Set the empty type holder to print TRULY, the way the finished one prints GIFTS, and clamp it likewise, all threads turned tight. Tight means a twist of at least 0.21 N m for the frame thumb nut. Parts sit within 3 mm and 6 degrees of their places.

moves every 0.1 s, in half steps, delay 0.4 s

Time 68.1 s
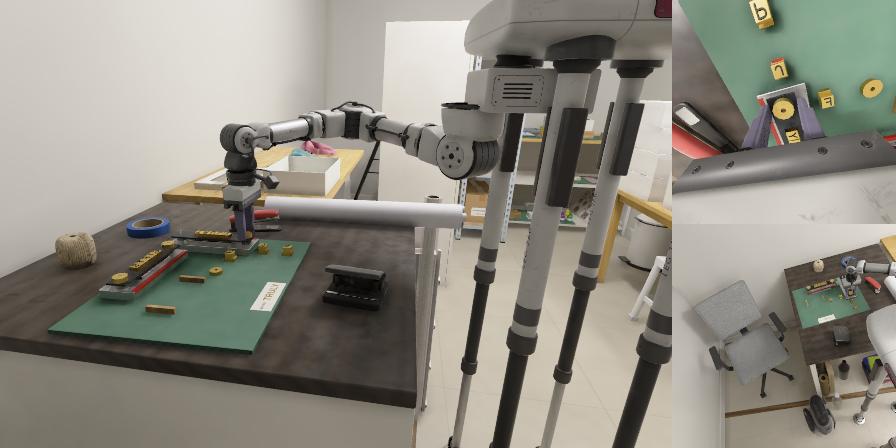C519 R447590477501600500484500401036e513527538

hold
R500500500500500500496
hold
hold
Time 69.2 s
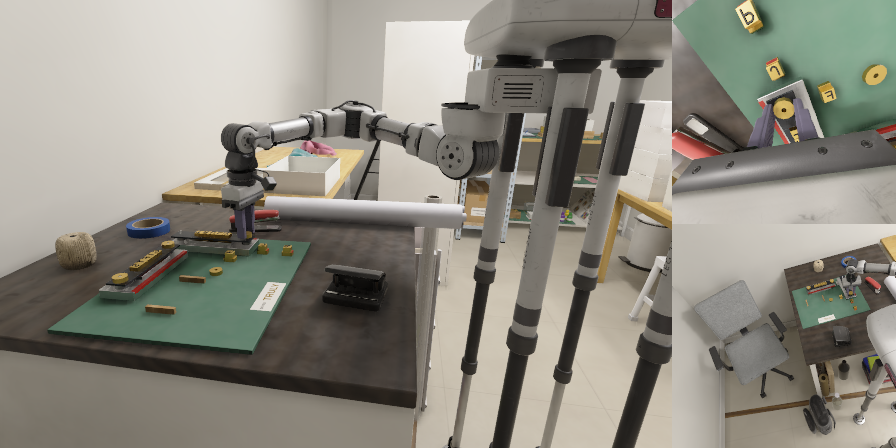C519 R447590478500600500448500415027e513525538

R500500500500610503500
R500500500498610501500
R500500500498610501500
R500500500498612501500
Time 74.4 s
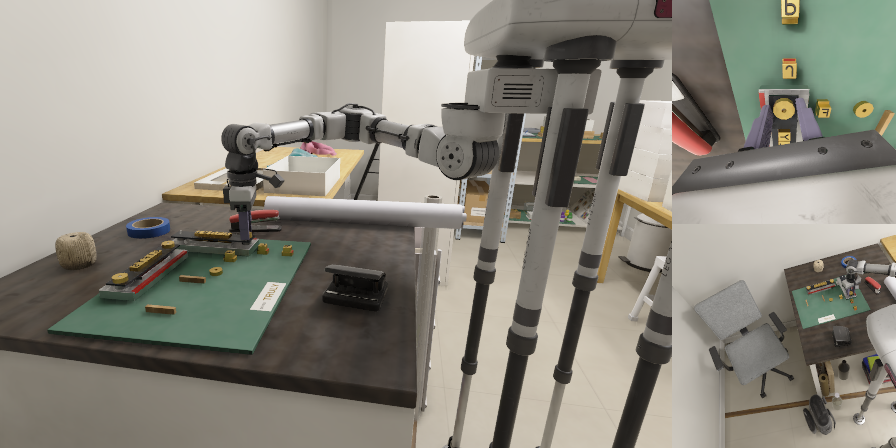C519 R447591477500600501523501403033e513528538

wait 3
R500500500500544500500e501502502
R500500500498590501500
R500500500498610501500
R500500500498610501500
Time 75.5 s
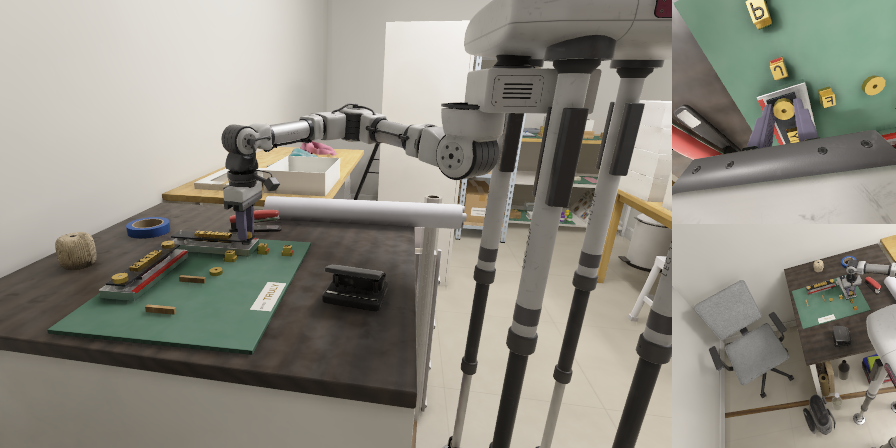C519 R447591478500600500458500409027e513528538

R500500500500612500500
R500500500498612501500
R500500500498610501500
R500500500500610503500
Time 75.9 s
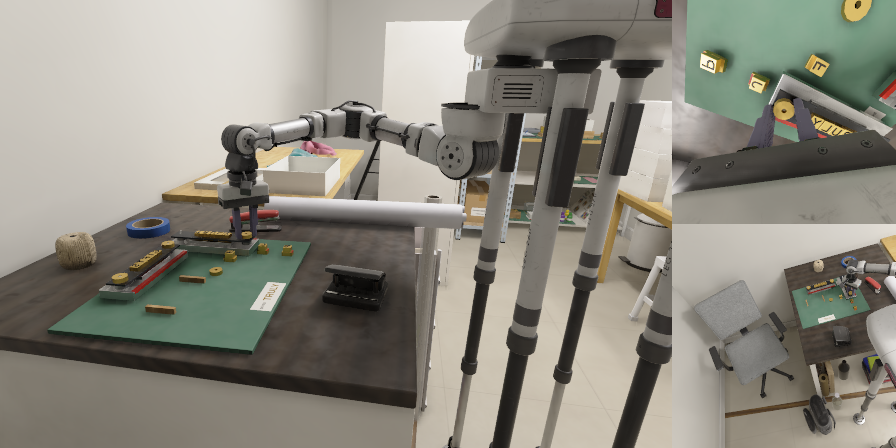C519 R447591478501600500406501467027e513525538

R500500500501610502500
R500498500500612500500
R500498500498612501500e503490500
R500498500498610501500
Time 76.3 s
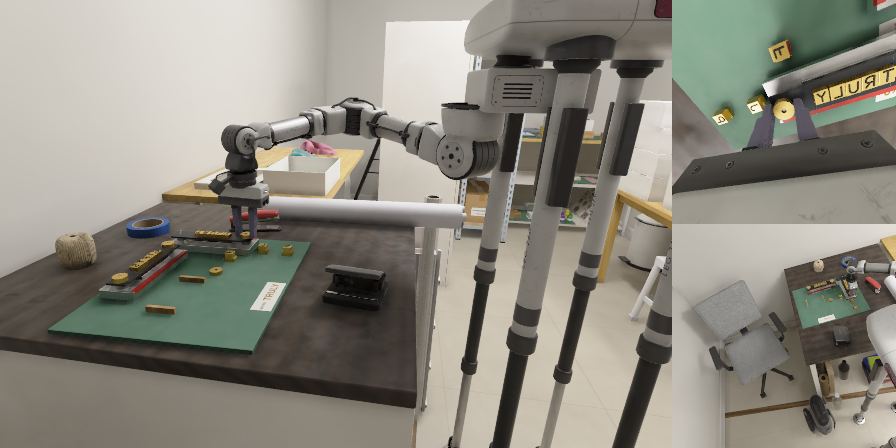C519 R447591478500600500411500545027e514523537

R500500500498610501500
R500500500500610500500
R500500500500610500500
R500498500500606500500
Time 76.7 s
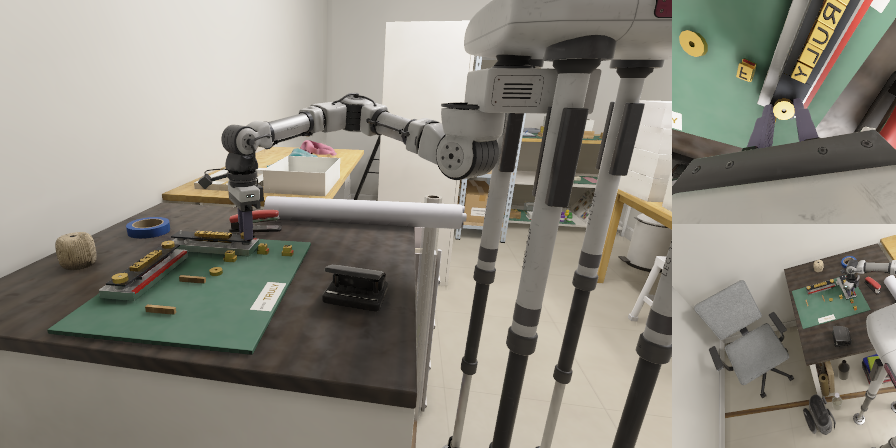C519 R447591478500600500471500596027e514520537

R500498500500582500500
R500498500500554500500
R500498500500540500500
R500498500498538501500
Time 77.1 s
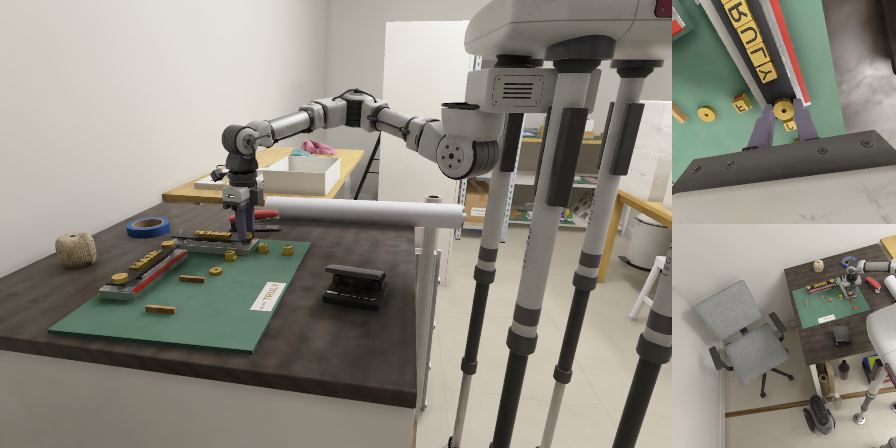C519 R447591478500600500548500588027e514517536

R500498500500536503500
R500498500501540502500
R500500500500566500500
R500500500498594501500
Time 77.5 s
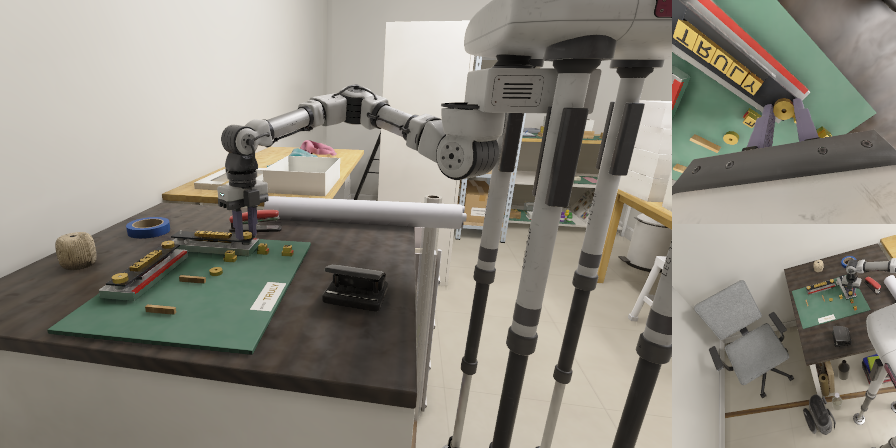C519 R447591478500600500575500566027e514515535

R500500500498608501500
R500500500500602500510
R500498500500566500506
hold
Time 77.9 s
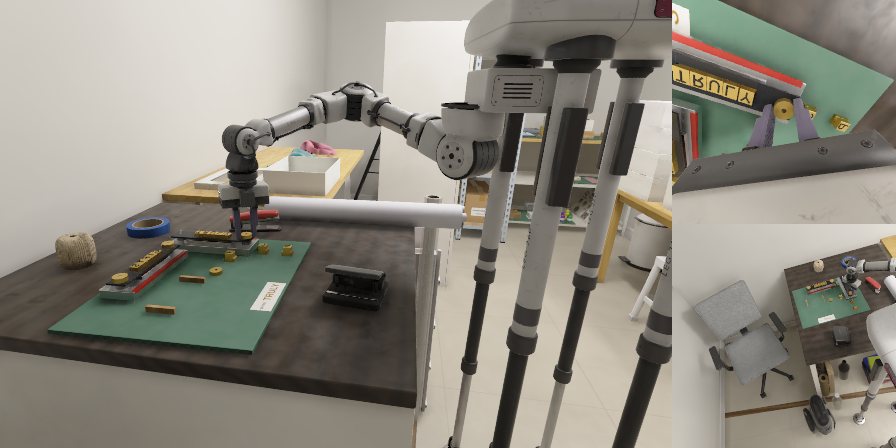C519 R447591478500600500597500525027e514512534

hold
R500500500500492500500e501508504
R500502500500456500500e502516509
R500502500500414500500
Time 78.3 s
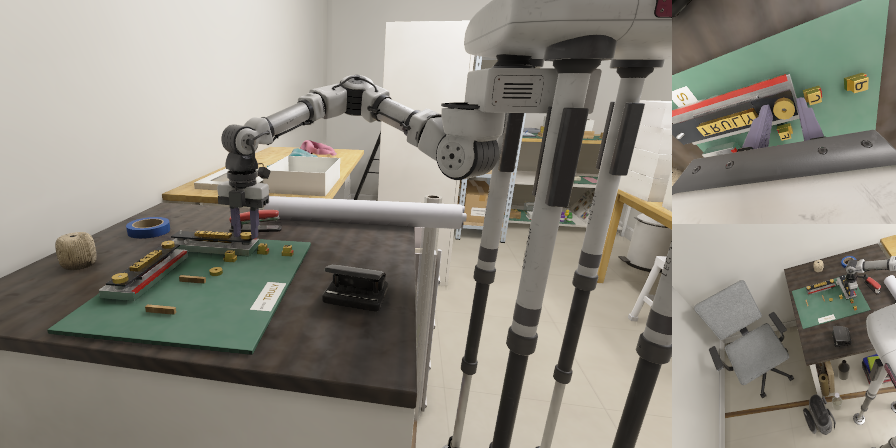C519 R447591477500600500597500476033e514509533

R500500500502394499500
R500500500502390499500
R500500500502390499500
R500500500500390500500
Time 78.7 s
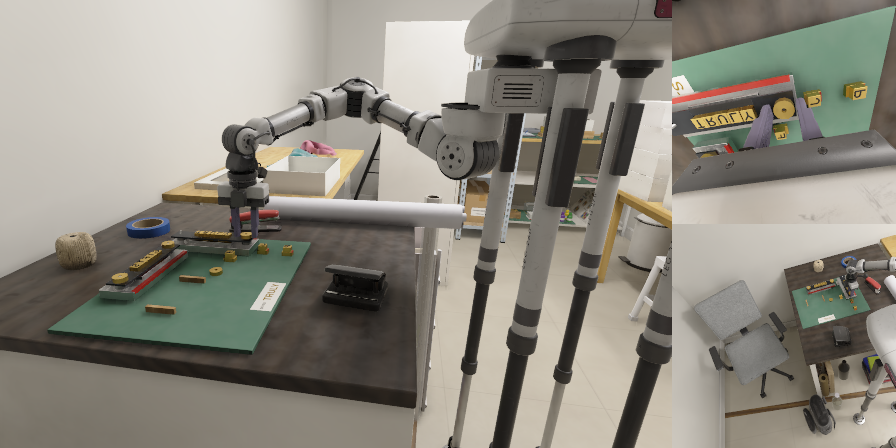C519 R447591477500600500600500507033e514511534

R500500500500390500500
R500500500502388499500
R500500500502388499500
R500500500502390499500
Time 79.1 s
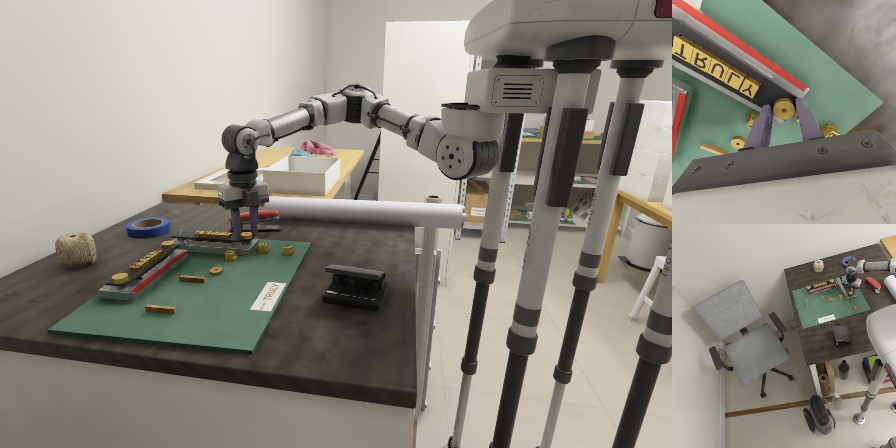C519 R447591477500600500564500576033e514515536

R500500500500390500500
R500500500500390500500e499524506
R500500500502390499500
R500500500502390499500
